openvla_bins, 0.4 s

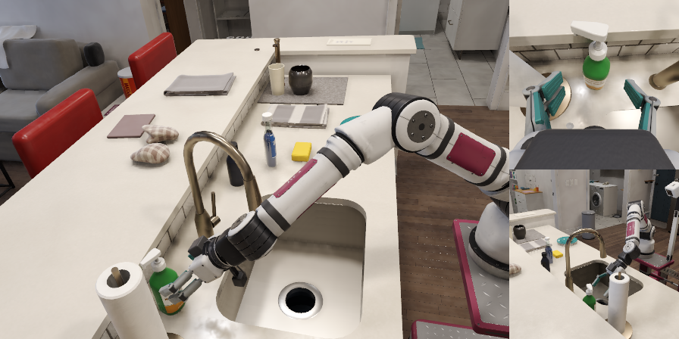R -159 231 858, -63 45 63, 33 -57 75, 99. Camera 1711, -10 -82 -57

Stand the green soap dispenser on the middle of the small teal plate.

115 141 147 127 127 129 204
